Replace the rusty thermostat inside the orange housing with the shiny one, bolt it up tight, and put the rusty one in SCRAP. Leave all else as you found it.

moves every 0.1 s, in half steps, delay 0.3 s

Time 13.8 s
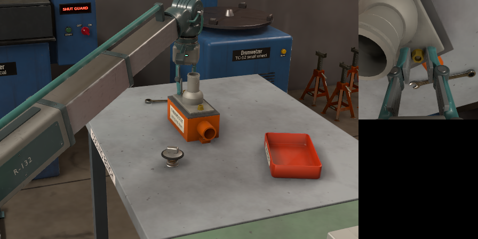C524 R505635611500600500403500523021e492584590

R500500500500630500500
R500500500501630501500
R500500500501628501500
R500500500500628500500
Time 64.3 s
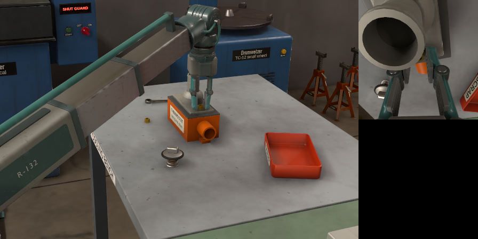C524 R515635584500600500599500516021e500584565

R500500500500500500479
hold
hold
hold
hold
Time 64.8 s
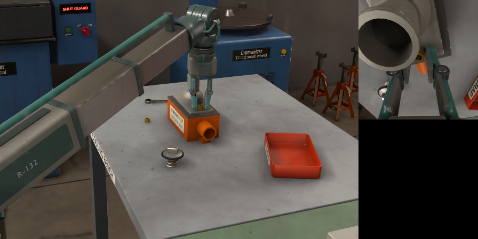C524 R515635584500600500599500510020e500584565

hold
R500500500499476501500
R500500500499432501500
R500500500500396500500
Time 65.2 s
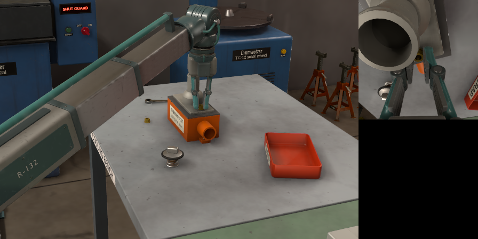C524 R515635584500600500599499510013e500584565

R500500500500378500500
R500500500500372500500
R500500500500370500500
R500500500500370500500
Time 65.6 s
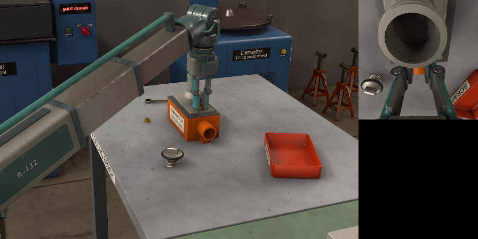C524 R515635584500600500590500543013e500584565

R500500500500372500500
R500500500500372500500
R500500500500372500500
R500500500500370500500
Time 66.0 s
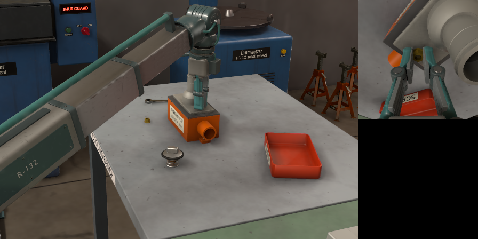C524 R515635584500600500532500595013e500584565

R500500500500370500500
R500500500500370500500
R500500500500372500500
R499500501500372500500
